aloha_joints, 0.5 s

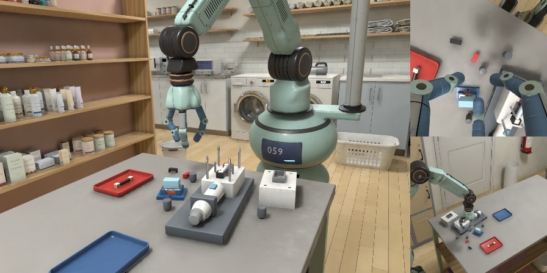R joints 17 25 101 -1 50 -102, 432 -155 923, -11 -3 -99, 9 100 -4, 42, tips 0 -32 147, 24 14 147, -24 14 146. Torso joints 256. Base. Camera 1120 284 1145, -84 -47 -26, -48 88 -3
[0.302, 0.440, 1.768, -0.018, 0.879, -1.772, 0.30, 0.000, -0.032, 0.147, 0.024, 0.014, 0.147, -0.024, 0.014, 0.146, 0.256, 0.000, 0.000, 0.000]

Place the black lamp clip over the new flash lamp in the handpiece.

[0.375, 0.463, 1.811, 0.013, 0.777, -1.731, 0.20, 0.000, -0.029, 0.146, 0.022, 0.013, 0.146, -0.023, 0.014, 0.146, 0.256, 0.000, 0.000, 0.000]
